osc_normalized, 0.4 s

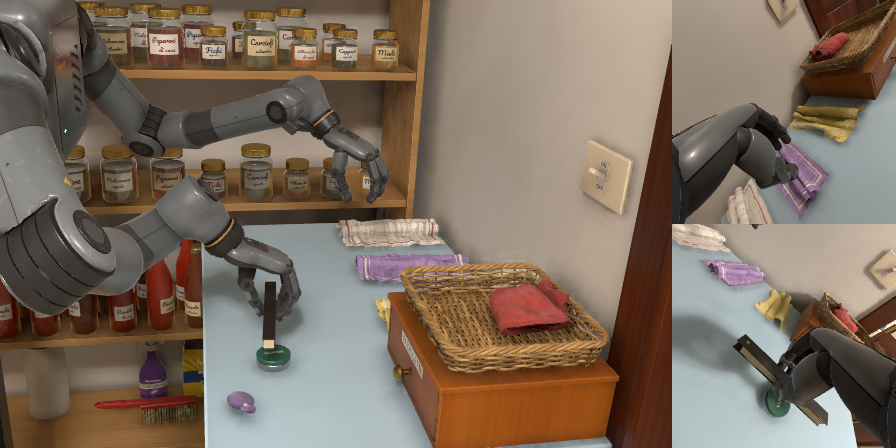R 426 -110 84, 8 0 -100, 100 6 8, 12, tips 17 33 123, 25 62 124, 6 61 124, -14 59 121. L 620 150 182, 12 -7 -99, -89 44 -14, 32, tips 17 -22 123, 26 -71 125, 6 -71 124, -15 -71 121. Base. Camera 342 -1144 630, 17 92 -36, 99 -16 4

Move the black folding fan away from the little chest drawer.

[-0.068, 0.015, -0.008, 0.000, 0.000, 0.000, 1.00, 0.000, 0.000, 0.000, 0.000, 0.000, 0.000, 0.000, 0.000, 0.000, 0.000, 0.000, 0.000, 0.000, 0.000, 0.000, 0.000, 0.000, 0.000, 0.34, 0.000, 0.000, 0.000, 0.000, 0.000, 0.000, 0.000, 0.000, 0.000, 0.000, 0.000, 0.000, 0.000, 0.000, 0.000]
